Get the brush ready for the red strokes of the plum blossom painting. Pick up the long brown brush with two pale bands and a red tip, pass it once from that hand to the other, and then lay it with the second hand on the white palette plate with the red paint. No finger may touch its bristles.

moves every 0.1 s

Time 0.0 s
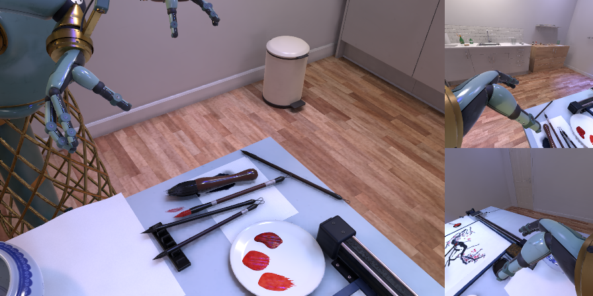C540 R458585363567561457443503418081t513490603i518589604m503590605e402539373 L487589452545567441417507444081t513510603i518411604m503411605e451548517

R499500501 L499500501
R499501501 L499502501
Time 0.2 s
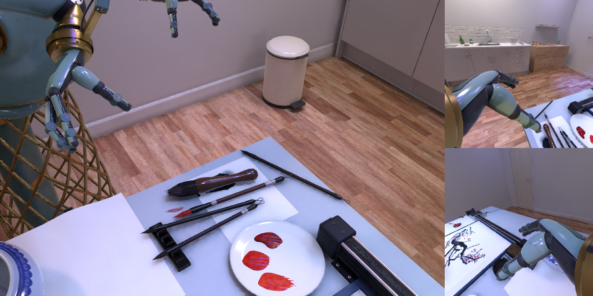C540 R458585363567561457443503418081t513490603i518589604m503590605e402539373 L487589451545567441417506444081t513510603i518411604m503411605e451548517

R499506501e502507501 L499507501e501508500
R499513501e502515501 L499513501e500515500
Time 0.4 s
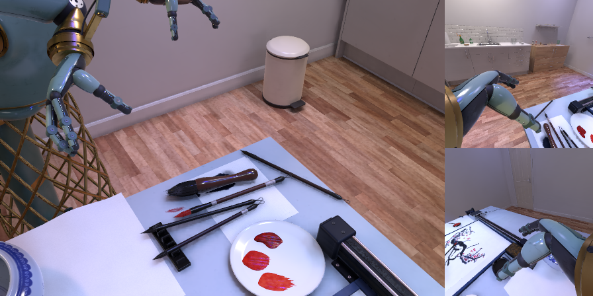C540 R458587363566561457443503418081t513490603i518589604m503590605e402541373 L487591451545567441417506444081t513510603i518411604m503411605e451550517

R499519501e502520500 L499518501e501520500
R499523501e504521500 L499523501e502523499
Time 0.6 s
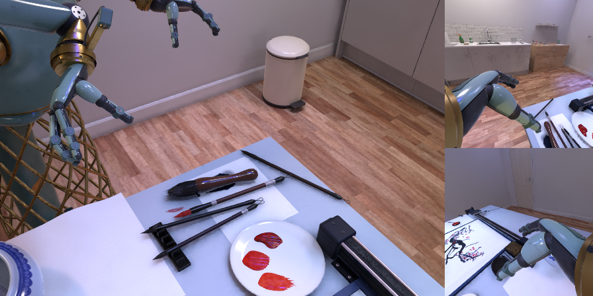C540 R458592363567561457443503418081t513490603i518589604m503590605e402545373 L487596451545567441417506444081t513510603i518411604m503411605e451554517

R499525501e505522500 L499526501e503523499
R499522502e504521500 L499523501e501522499
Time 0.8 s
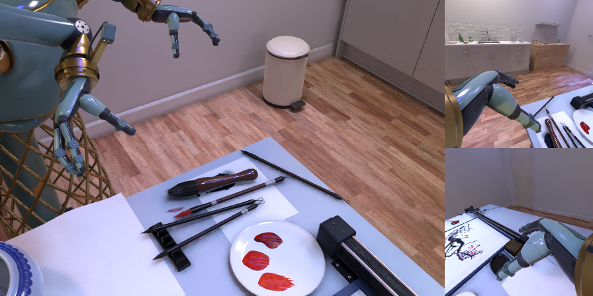C540 R459598363566561457443503418081t513490603i518589604m503590605e403550372 L487602451545567441417506444081t513510603i518411604m503411605e451559516

R498519502e502520501 L499519501e500521500
R498519501e501520501 L498519502e500521500
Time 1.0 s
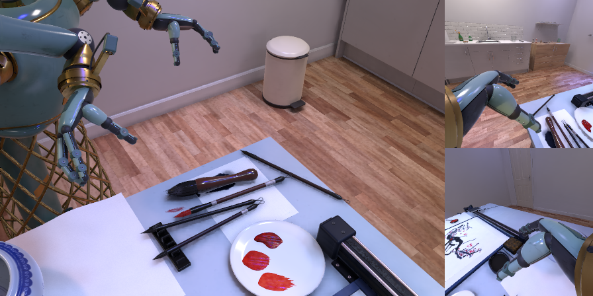C540 R458602363566561457443503418081t513490603i518589604m503590605e403554373 L487606451545567441417506444081t513510603i518411604m503411605e451563516

R499519501e502521500 L498520502e501521500
R499519501e503521500 L499520501e501521500
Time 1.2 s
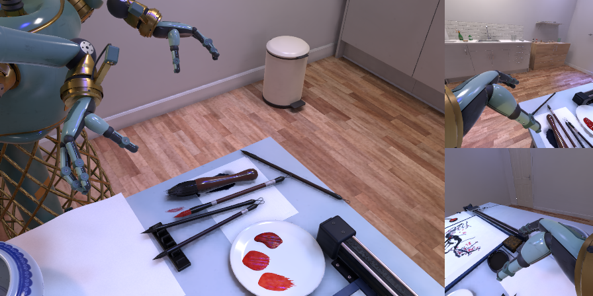C540 R458606363567561457443503418081t513490603i518589604m503590605e403559372 L486610452545567441417506444081t513510603i518411604m503411605e451568516

R499519501e502520501 L500519501e501521500
R499520501e502520501 L499520501e501521500
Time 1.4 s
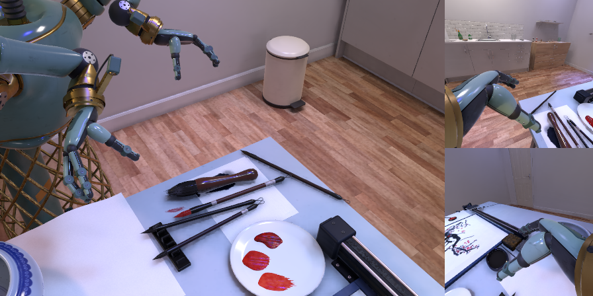C540 R458611363566561457443503418081t513490603i518589604m503590605e403563372 L487615452545567441417506444081t513510603i518411604m503411605e451572516

R499520501e502520501 L499520501e501521500
R499519501e502521501 L499519501e501521500
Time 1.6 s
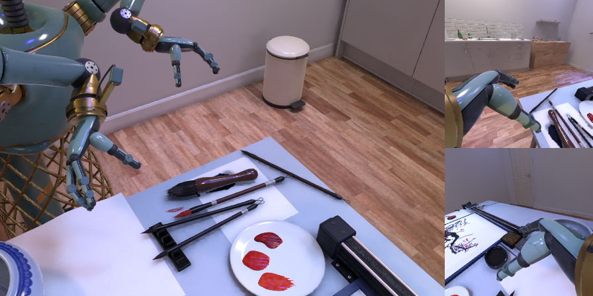C540 R458616363566561457443503418081t513490603i518589604m503590605e403568373 L487619451545567441417506444081t513510603i518411604m503411605e451577516

R499519501e502521500 L499519501e500521500
R499517501e501520501 L499517501e500520501
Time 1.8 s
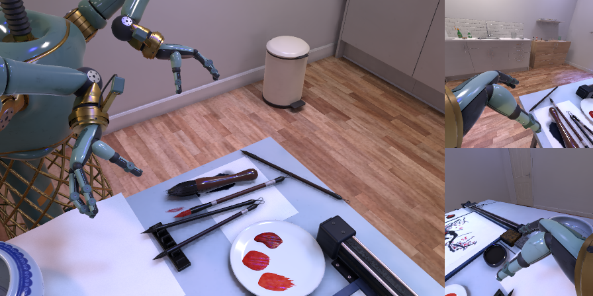C540 R458620363566561457443503418081t513490603i518589604m503590605e403572373 L487624451545567441417506444081t513510603i518411604m503411605e451581516

R499511501e500517501 L499512501e499517501
R499504502
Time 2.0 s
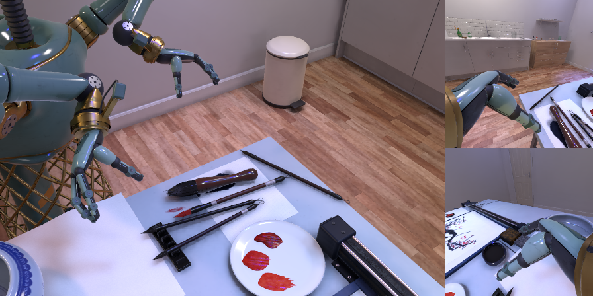C540 R458622363566561457443503418081t513490603i518589604m503590605e402576373 L487626451545567441417506444081t513510603i518411604m503411605e451585517

hold
hold
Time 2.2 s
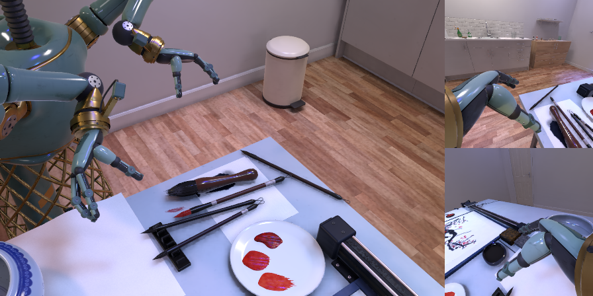C540 R458622363567561457443503418081t513490603i518589604m503590605e402576373 L487625452545567441417506444081t513510603i518411604m503411605e451585517

hold
hold
L499501501e497496498
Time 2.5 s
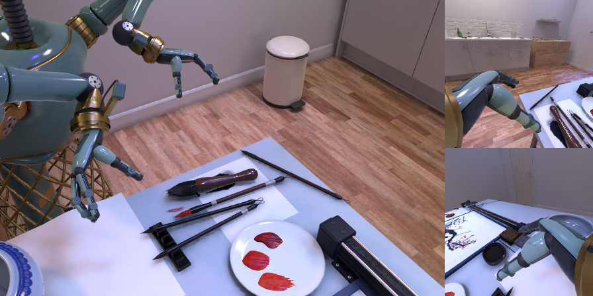C540 R458622363567561457443503418081t513490603i518589604m503590605e402576373 L487626452545567441417506444081t513510603i518411604m503411605e451585517

Le489484495
Le482476491
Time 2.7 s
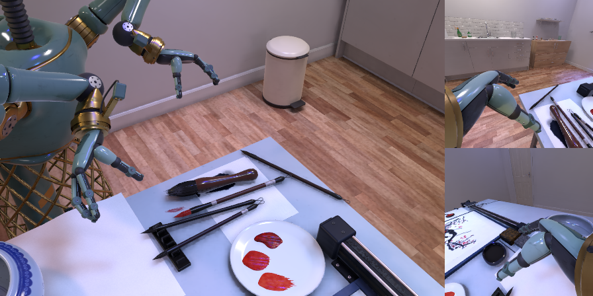C540 R459622363566561457443503418081t513490603i518589604m503590605e402576373 L487626451545567441417506444081t513510603i518411604m503411605e448582516

Le478474488
Le476475485
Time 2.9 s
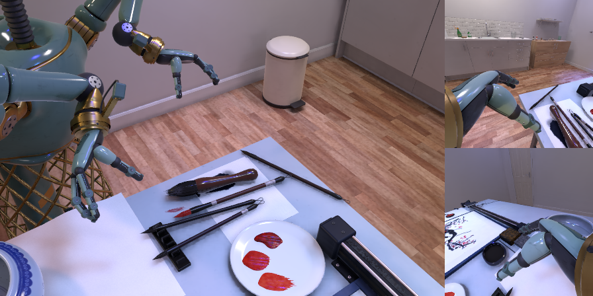C540 R458622363566561457443503418081t513490603i518589604m503590605e402576373 L487626451545567441417507444081t513510603i518411604m503411605e443576513

L499500501e475477483
Le474479480
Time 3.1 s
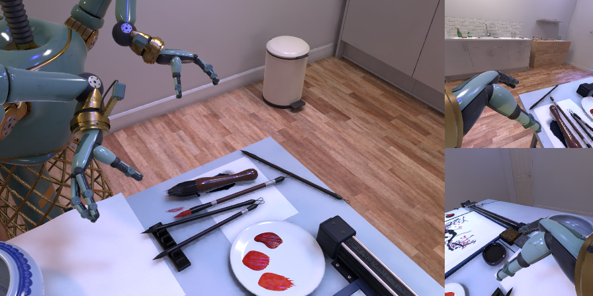C540 R458622363566561457443503418081t513490603i518589604m503590605e402576373 L486626451545567441417506444081t513510603i518411604m503411605e438570510

Le473482478
R499500501 Le472485475
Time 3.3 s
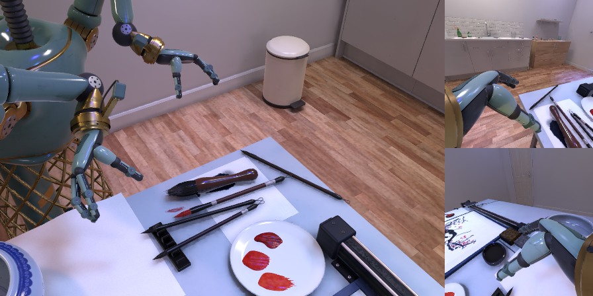C540 R458622363566561457443503418081t513490603i518589604m503590605e402576373 L487626451545567441417506444081t513510603i518411604m503411605e431566505

Le472488473
R501501501500498501500t500505501i500495501m500494500 L500501500500501500500t500495501i500505501m500506500e480493476
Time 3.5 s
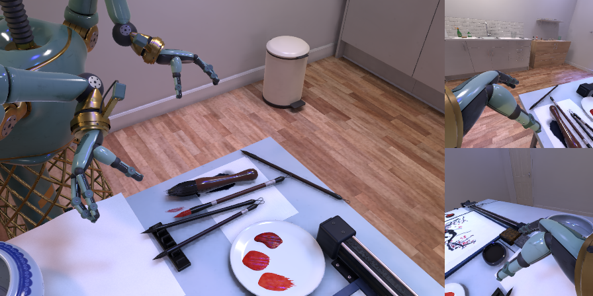C540 R458622363566561457443503418081t513490603i518589604m503590605e402576373 L487626451545567441417506444081t513510603i518411604m503411605e425563499

R507503502500493503500t500512501i500488501m500488500 L502503495502505499500t500488501i500512501m500512500e499501488
R515505502501487506500t500511501i500487501m500488500 L506506489504509497500i500513501m500512500
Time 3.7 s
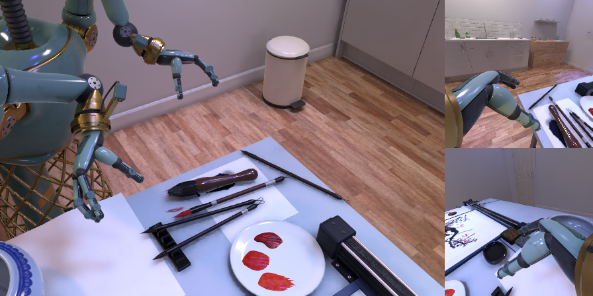C540 R460623363567562460447502415077t513494604i518583606m503584605e403577372 L487626450543568440415508447077t513506604i518417605m503416605e424563496

R523508503501479510500t500512500i500489500m500488500 L509510484505513496500t500488500i500511500m500512500
R526509504499473511500t500511500i500489500m500488500 L510513480506516495500t500489500i500511500m500512500
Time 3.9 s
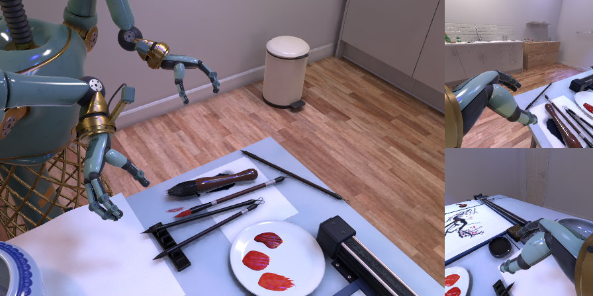C540 R465625364567568471461499408062t513502605i518575606m503577605e402578371 L489628446540569439411512456062t513498605i518425606m503423605e428565495

R526508504498471510500t500512500i500489500m500488500 L510513479506517494500t500488500i500511500m500512500
R525507504497471509500t500506500i500497500m500498500 L510511480506518493500t500487500i500511500m500512500
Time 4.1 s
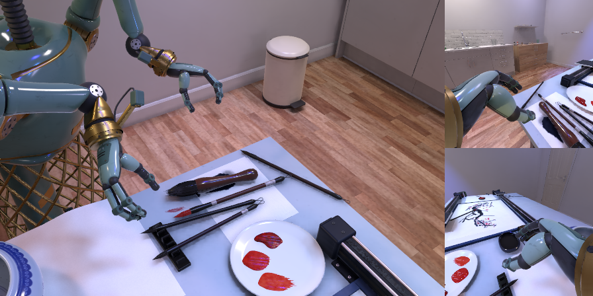C540 R471627365567573484482496402048t513508605i518569606m503569605e402580369 L492632441534571438407518469048t513491605i518431606m503431605e434568494

R525506504497471508500t500500499i500499500m500499500 L510510481505518492500t500489500i500512500m500512500
R524505504496470506500t500501500i500498500m500499500 L510510482504517492500t500490500i500512500m500512500
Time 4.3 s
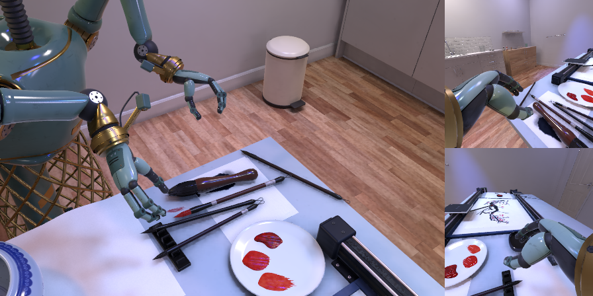C540 R477628366564577497504493400045t513511605i518568606m503569605e401582367 L494634437530572437405524483034t513484605i518438606m503438605e439571494

R522505504495469504500t501515498i500488498m500492499 L510510482504518493500t500490500i500506500m500505500
R521505505495469503500t500504500i500497500m500496500 L509509482505518493500t500497500i500505500m500505500
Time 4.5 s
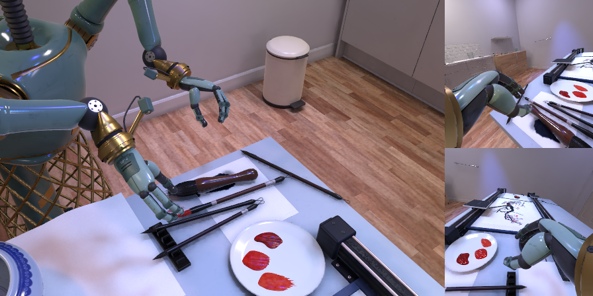C540 R482630367560579509527490404040t513513604i518564605m503566605e400585364 L496636432525573436405530497022t513479605i518444606m503444605e444575495

R519505505494470501500t501513498i500492499m500495499 L509508483505518492500t500496500m500503500
R516504505494470499500t499495501i500504501m500501501 L508508483505518492500t500497499i500505499m500503499
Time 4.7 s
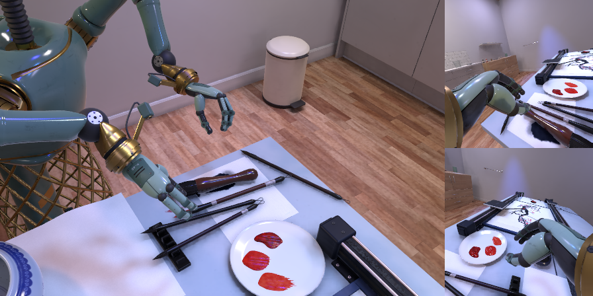C540 R487631369556581518548486414031t513518604i518561605m503564605e399588362 L499638428520574436407535511019t513477605i518446606m503445606e448579495

R514504505493470498500m500501500 L508507484505517493500t500499500i500501500m500501500
R512504505492470496500 L508506485506516493500t500498500
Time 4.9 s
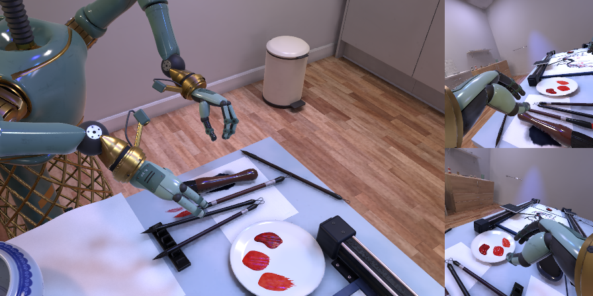C540 R490632370551582527567482428034t513517604i518562606m503564605e399590361 L500640424515576437411538525015t513475604i518448605m504447605e452583496

R508504506492471495500t500497500e504504499 L507506487508516493500i500499500
R506503506492473494500e513486512 L506506489509515493500t500499500
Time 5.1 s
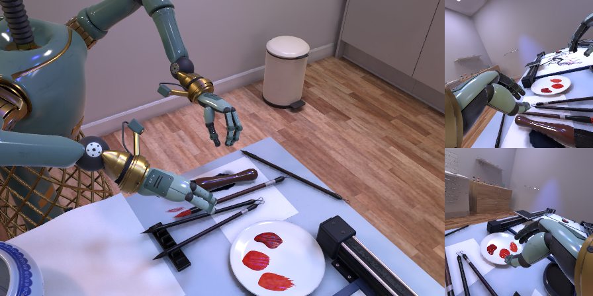C540 R492633371547582533580475446037t512514605i518564606m503564605e399591361 L502642421512580441417541538015t513475605i518447606m503446605e454587495

R504500505492476494500 L505506491509512494500
R502498505492479494500 L505505492508510494500
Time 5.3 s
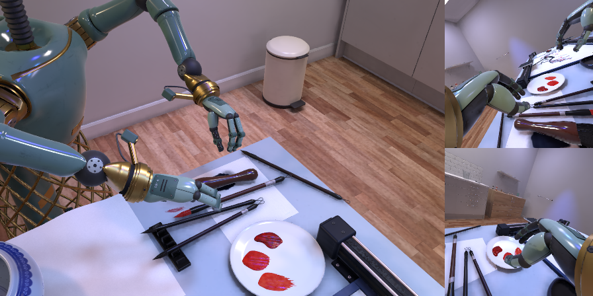C540 R493634372544582537588469463038t513514604i518564606m503564605e403584366 L504644419510583446423541549015t513474605i518447605m503446605e456590495

R500499506492478494500 L504505492509510494500
R497501506490475493500 L504506490512510493500
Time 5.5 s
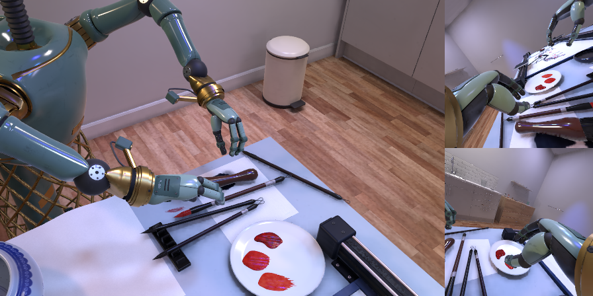C540 R494633373542582539591462481038t513514604i518564606m503564605e406582369 L505645417509587451429540558015t513474605i518447605m503446605e457593493

R496502506489474492500 L504507489514510492500
R495501506489474491500 L503508489514509491500
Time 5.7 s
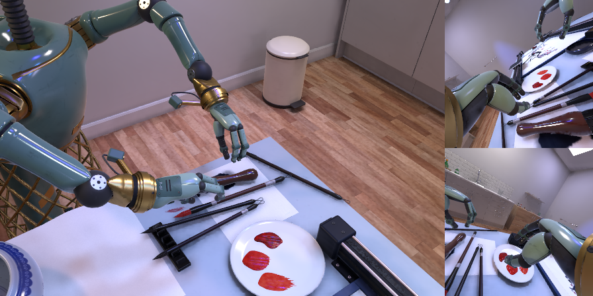C540 R493634374539583540590456502038t513514604i518564606m503564605e408585368 L507647414511591460437537568015t513474605i518447605m503446605e457595489

R494500507488474490500 L502508491514508491500
R493499507487474490500 L501509492515507491500
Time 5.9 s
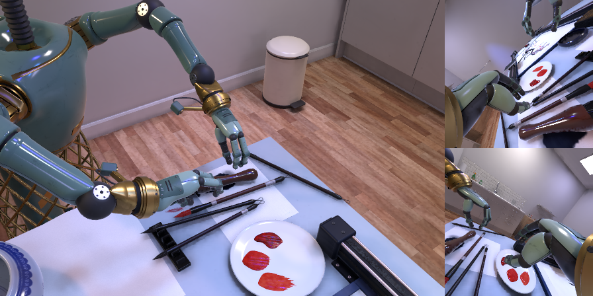C540 R492634375538583540583451524038t513514604i518564606m503564605e410587367 L508649412515594470444533576015t513474605i518447605m503446605e457597485

R491499507488474490500 L501510492516506491500
R490499507489474489500 L501510492516505490500
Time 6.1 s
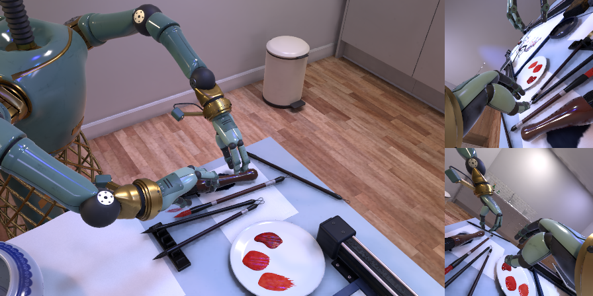C540 R490634376536584540572448545038t513514604i518564606m503564605e412590366 L509651410520596481449526582015t513474605i518447605m503446605e455599479

R490500507490476489500 L500510493515504490500
R490500506491480491500 L499508495513502491500
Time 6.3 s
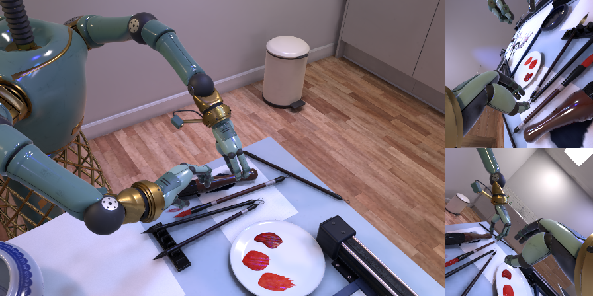C540 R488634377536584540557446562038t513514604i518564606m503564605e415593366 L509654409527596492454520587015t513474605i518447605m503446605e454601473

R492499506493484493500 L498505497510501493500
R493499506496487494500 L498504499507500495500
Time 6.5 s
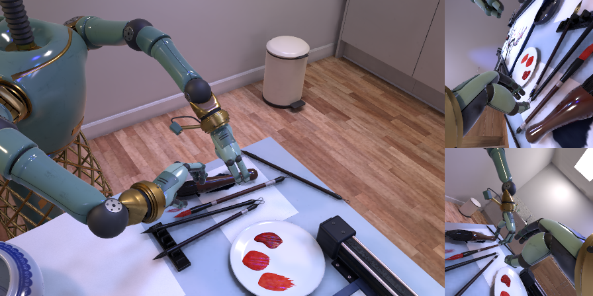C540 R487634378536584540546447571038t513514604i518564606m503564605e416594366 L510655408532595500456515588015t513474605i518447605m503446605e452603470

R494500504497492496500 L498502501504500497500
L498501502502500498500
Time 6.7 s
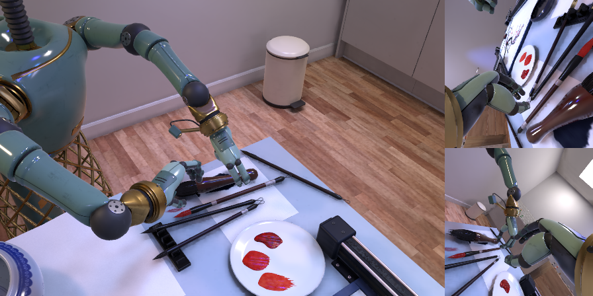C540 R486634378536584540539447575038t513514604i518564606m503564605e417595366 L510656407534594504456512589015t513474605i518447605m503446605e451604468

L497500503
hold
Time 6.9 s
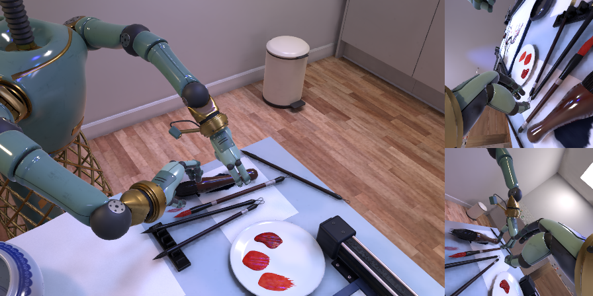C540 R486634378536584540538447576038t513514604i518564606m503564605e417595366 L510656407534594504456512589015t513474605i518447605m503446605e451604467

hold
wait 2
R497499503
